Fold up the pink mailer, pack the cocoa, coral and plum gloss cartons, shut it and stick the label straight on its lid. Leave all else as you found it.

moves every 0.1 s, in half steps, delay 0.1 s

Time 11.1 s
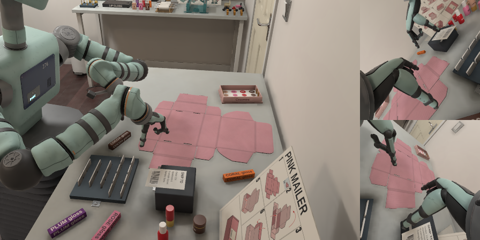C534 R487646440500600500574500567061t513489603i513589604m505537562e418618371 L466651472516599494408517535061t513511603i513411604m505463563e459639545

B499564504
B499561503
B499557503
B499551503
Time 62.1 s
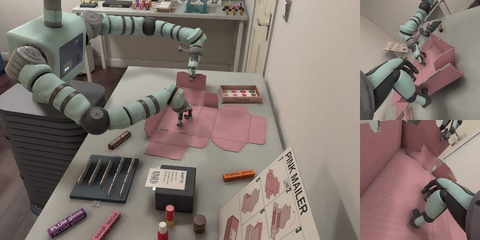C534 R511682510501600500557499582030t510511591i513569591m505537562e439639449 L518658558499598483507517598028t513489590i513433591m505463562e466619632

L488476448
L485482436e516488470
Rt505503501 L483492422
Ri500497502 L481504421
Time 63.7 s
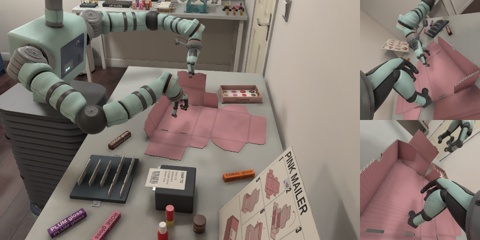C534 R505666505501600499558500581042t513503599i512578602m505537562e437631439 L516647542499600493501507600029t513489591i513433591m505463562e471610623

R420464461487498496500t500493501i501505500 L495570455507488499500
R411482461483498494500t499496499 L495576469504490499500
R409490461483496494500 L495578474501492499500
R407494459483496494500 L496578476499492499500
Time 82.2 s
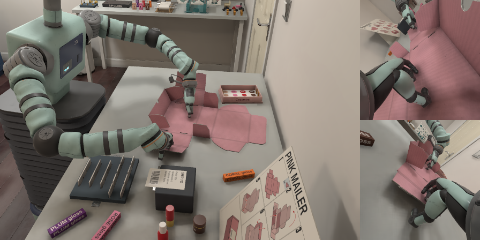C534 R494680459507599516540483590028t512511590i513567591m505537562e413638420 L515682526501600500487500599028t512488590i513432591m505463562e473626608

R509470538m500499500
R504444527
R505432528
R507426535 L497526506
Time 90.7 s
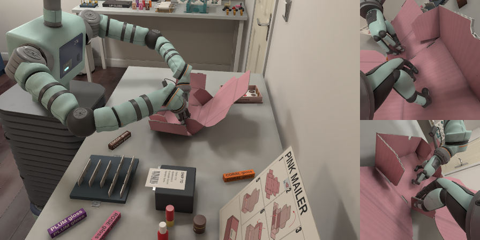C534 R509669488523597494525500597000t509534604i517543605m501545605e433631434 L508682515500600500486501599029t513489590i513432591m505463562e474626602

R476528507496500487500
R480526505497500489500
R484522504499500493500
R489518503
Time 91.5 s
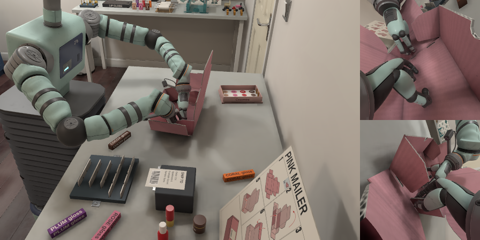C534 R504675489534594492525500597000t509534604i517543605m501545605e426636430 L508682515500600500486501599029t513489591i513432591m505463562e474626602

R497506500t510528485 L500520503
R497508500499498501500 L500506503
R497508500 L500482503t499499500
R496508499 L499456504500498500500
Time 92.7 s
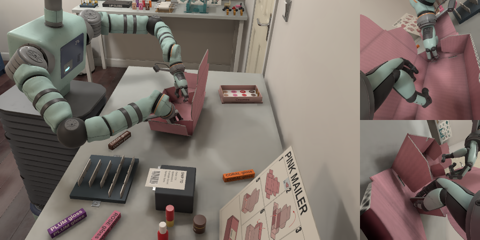C534 R504676489534594492524500597000t510534604i517543605m501545605e425636429 L507662521504599486453514587029t513489590i513432591m505463562e473614617

L483470517487468501500
L479476518489468500500
L473480518487468498500
L467486518486468500500
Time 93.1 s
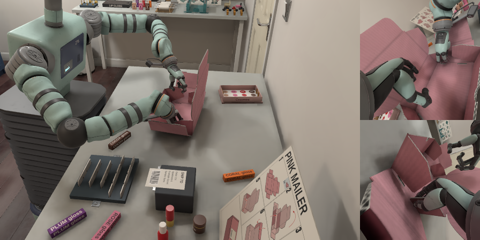C534 R504676489534594492524500597000t510534604i517543605m501545605e425636429 L503655525510597477431524569029t513489590i513432591m505463562e471614624

L462492518486468500500
L457498519487468498500
L456500521487468498500
Rt511529484 L455500519486466500500
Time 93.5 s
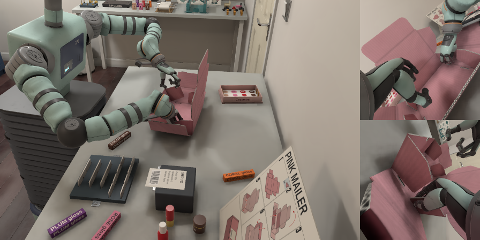C534 R504676489534594492524500597000t510534604i517543605m501545605e425636429 L495653530518594471417531547029t513489590i513432591m505463562e468619628

L453502518487466501500
L457502516489470500500e497532489
L473500510493482499500
R497504500
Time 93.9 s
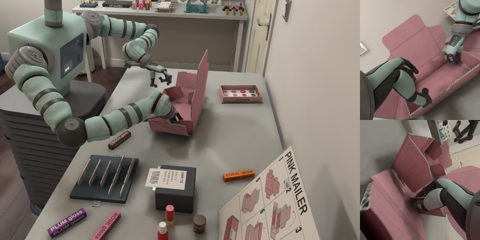C534 R504676489534594492524500597000t511534604i517543605m501545605e425637429 L487653533525591467410534525029t513489590i513432591m505463562e467627628

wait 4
L497498500
hold
L497498500
hold
hold
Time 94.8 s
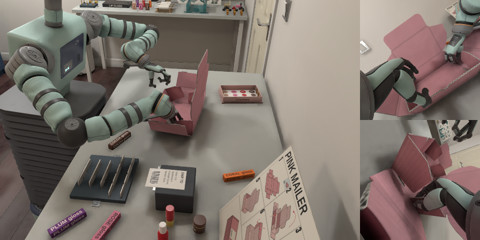C534 R504676489534594492524500597000t511534604i517543605m501544605e426637429 L486654534526591467409535523029t513489590i513432591m505463562e466628627

hold
Lt501501503i500498504m500500503
Lt503507510i501491511m500498518
Lt500514513i502483513m499481536
Lt498518509i503485508m498454538
Lt499514504i505489502m499454525
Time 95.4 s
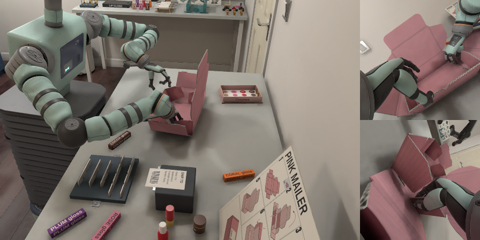C534 R504676489534594492524500597000t511534604i517543605m501544605e426637429 L486654534526591467409535523049t515499602i514418604m504456589e466628627

Lt500509500m500464508
Lt500504500i502497500m500483500
hold
Lm500497500
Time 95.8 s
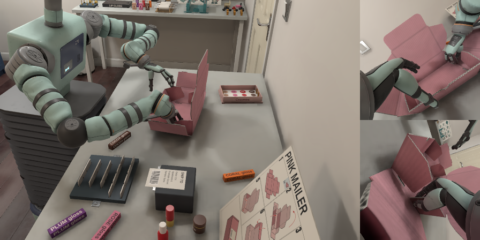C534 R504676489534594492524500597000t511534604i517543605m501544605e426637429 L486654534526591467409535523080t513510603i518410604m503412605e466628627

hold
L497500500t499491501i500505501m500506500
R496504499501502501500 L497506500t500485501i500511501m500512500
Rt512529484i499481490m503489495 L499510501t500485501i500512501m500512500
L500514500t500488500i500512500m500512500
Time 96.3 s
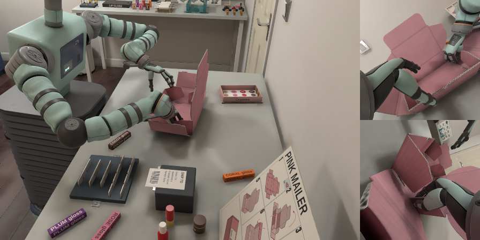C534 R504676489534594492524500597000t511534604i517543605m501544605e425637429 L485654534526591467409534523074t513503604i518416605m503416605e466628627

L499518499t500488500i500512500m500512500
L497520500t500487500i500512500m500512500
L497522500t500486500i500512500m500512500
L499522499t500489500i500512500m500512500
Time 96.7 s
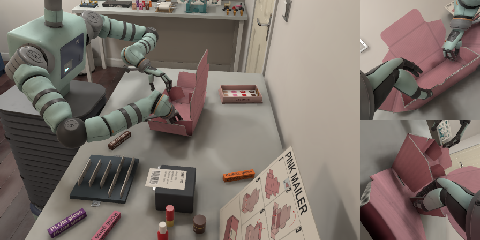C534 R504676489534594492524500597000t512534604i517543605m501544605e425637429 L485659534526591467409535523044t513488605i518431605m503431605e465631628

L499522499t500490500i500512500m500512500
L497522500t500499500i500502500m500501500
L499522501t501489497i500508498m500504498e497504503
L500518500t502479492i499514495m500507497
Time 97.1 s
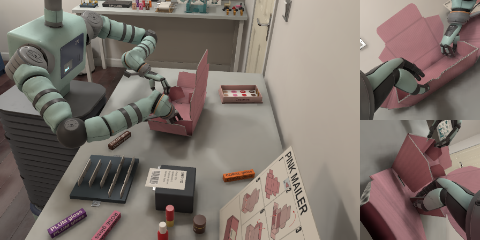C534 R504676489534594492524500597000t512534604i517543605m501544605e425637429 L485664534526591467409535523020t513477605i518444606m503444606e464635628

L499514499t503472488i499519493m501511496
L497510500t499508502i500499501m500501501
L500508500t499507503i501497502
L500506500t500497499i500504499m500499501
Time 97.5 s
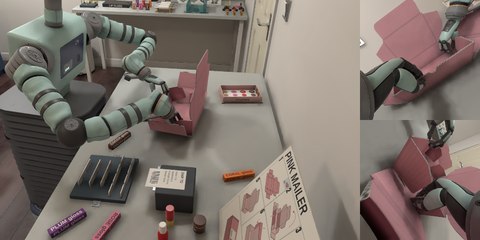C534 R504676489534594492524500597000t512534604i517543605m501544605e425637429 L485668534526591466409535523000t514463600i517452603m504450603e463636628

Lt502480491i500513495m500507497
Lt502482493i499511496m500507498
Lt501490496i500507497m500504499
Lt501494498i499506498m500501500
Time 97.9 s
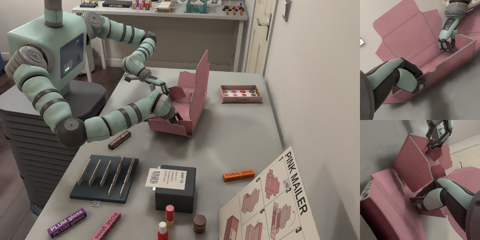C534 R504676489534594492524500597000t512534604i517543605m501544605e425637429 L486669534526591467409535523000t514464601i518453603m503451603e463636628

Lt500497499i500503499m501500500
R497498500500500500500 Lt500499500i500502500m500499501
Lt500497499i500504499m500501500
hold
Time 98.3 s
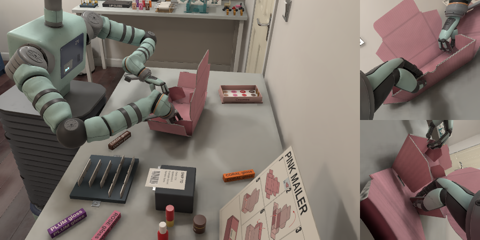C534 R504676490534594492524500597000t512534604i517543605m501544605e425637429 L486669534526591467409535523001t513465602i518452604m504451604e463636628

R499500499
Rt510530484
Lt500499500i500502499m500500501
R497504500500500503500 L499498499t500501501i500501500m500499501
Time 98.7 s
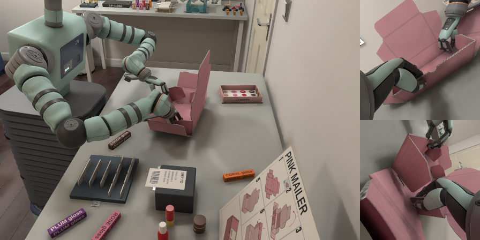C534 R504676489534594492524500597000t512534604i517543605m501544605e425637429 L485669534526591467409535523000t513465602i518453604m504451604e463636628

R497506500 Lt500498500i500502500m500500501
L499498499t502488495i499508497m500503498
R497504500500502503500 Lt503479489i499514493m500507496
L499498499t503478489i499515493m500507496
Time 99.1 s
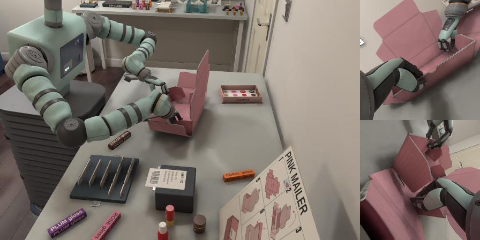C534 R504676490534594492524500597000t512534604i517543605m501544605e425637429 L485669534526591467409535523000t513465602i517454604m503452604e463636628

Li499515493
hold
Lt503479489i498516493m501507498
R497502497501500501500 Lt502478488m501506498
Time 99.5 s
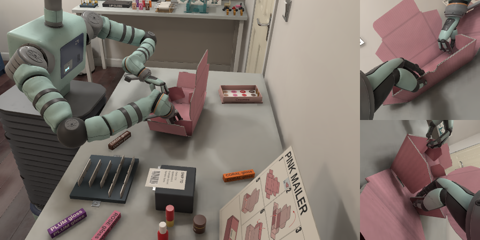C534 R504676490533594491525500597000t512534604i517543605m501544605e425637429 L485669534526591467409535523000t515464603i523455604m503453603e463636628

hold
hold
hold
R496502499 L509500497504502513500
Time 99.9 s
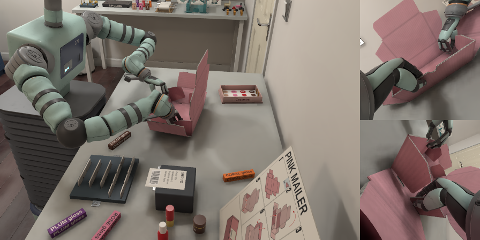C534 R504676489533594492524500597000t512534604i517543605m501544605e425637429 L485669533526591467409535523000t513464602i516454604m504453604e463637628

R494502497499504499500 L518502496507504524500
R493504499496504487500 L523502495508504528500
R491504503493502476500 L524504493508502528500
R494504506492500474500t509530484m503488494 L521506493507500524500
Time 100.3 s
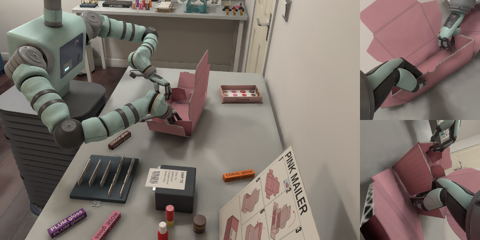C534 R503676489540591489526500597000t512534604i517543605m501544605e424637428 L488668532510595470405518526000t513464602i516454604m504453604e465631627

R496502504492500477500 L516506496505498517500
R496504504490500479500m502490495 Li500516491m500505498
R496504507489500477500m499494497 L503508500501500504500
R496502507490500479500
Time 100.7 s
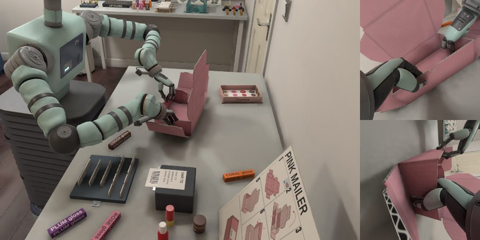C534 R503677490556581483526503596000t512534604i517543605m505544605e420641427 L491668532501596473404508526000t514463602i518454604m504453604e468627625

R496500504492498483500t509530483m500492496
R497500503493498484500
R497502503494500489500 Lt501483492i497512494m500503499
R496502501496500493500 L499504499t500494498i499504499m500501500
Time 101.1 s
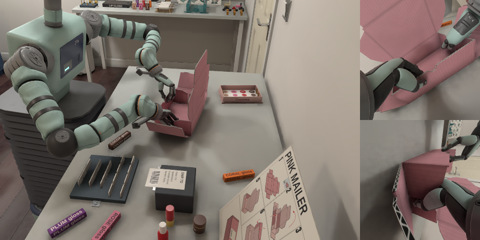C534 R503677490565573479526505596000t513534604i517544605m504544606e417645428 L491668532500596473404507526000t514463602i519454604m504453604e468627625

L496500499500500497500t500501500i501500500m500499500
L493494501500500494500t500501500i502499500m500499500
L490482501499500493500t500502500i501499500m500498500
L492458500497500491500t500502500i500498500m500498500e506478503
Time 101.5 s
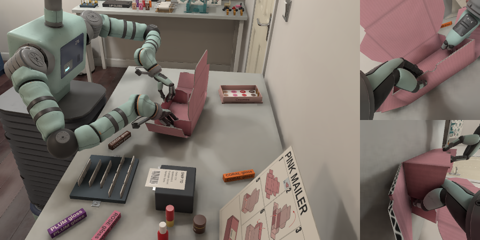C534 R503677491566572478527505596000t513534604i517544605m504544606e417646428 L490667532502596473404510526001t514465603i520452605m504451604e468627625

L493438501499502493500
L499420504500504494500i500499499
L507412510501510496500t500504501i500499500m500499500
L517434523503520494500t499505501i499498500m500498500
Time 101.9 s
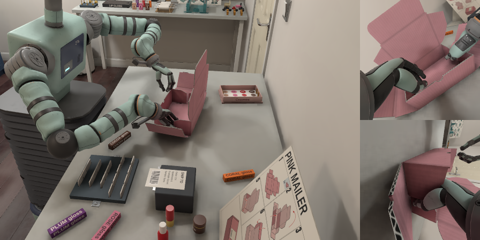C534 R503677491566572478527506596000t513534604i517544605m504544606e417646428 L490655533507596472405515527004t514467603i519451604m504450604e469620626

L526464533504528490500t499505502i499498501m500498501
L531484537506532489500t499504501i499498501
L531490537504534487500
L529492536504534487500i499499500
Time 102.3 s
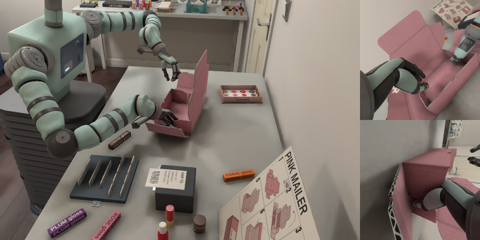C534 R503677491566572478527506596000t513534604i517544605m504544606e416646428 L496646540507596474415520549012t513472604i519448605m504448605e465612636

L529494536504534487500t500501500
L529494536504534487500
L529494536506532489500
L531494537506532489500
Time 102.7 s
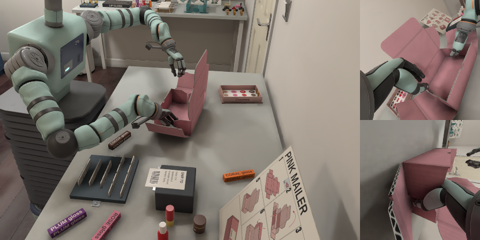C534 R503677491566572478526506596000t513534604i517544605m504544606e416646428 L503645548510596474432525569013t513473604i518447605m504448605e459609645

L531494537506534486500
L528496537506534486500
L525498537504534487500
L525498540504534487500
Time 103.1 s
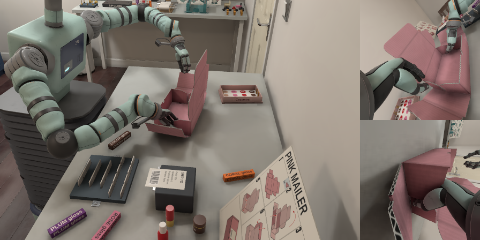C534 R503677491566572478526505596000t513534604i517544605m504544606e416646428 L509644556512596475452527583013t513473604i518447605m504448605e455606649

L522500540506534486500
L519502540507534487500e501516499
L518502541507534487500
L518502541504534487500
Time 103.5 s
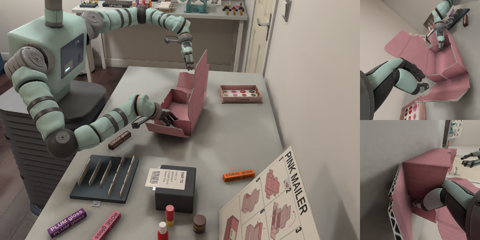C534 R503677491566572478526506596000t513534604i517544605m504544606e416646428 L515645565515596475477528593013t513474604i518447605m504448605e454610650

L516504543504532487500
L516504543504532487500
L518508544506534489500
L516524543506532489500
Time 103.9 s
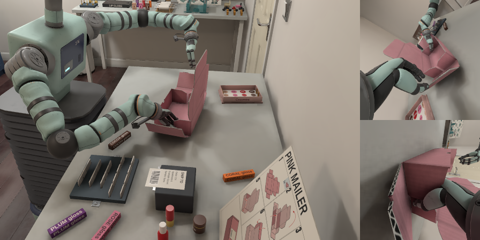C534 R503677491566572478526505596000t513534604i517544605m504544606e416646428 L520646576518595474508525596013t513474604i518447605m504448605e455614649

Rt507529484i499481490m500491495 L515542541503528489500
L510562530499518493500
L505570514
L500544506500500500500e500536486
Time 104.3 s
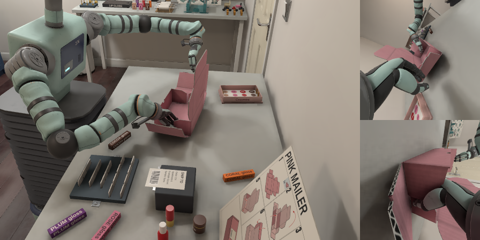C534 R503677491566572478526505596000t513534604i517544605m504544606e416646428 L523658584519594471526524593013t513474604i518447605m504448605e457620645

L497512500e500518492
hold
hold
hold
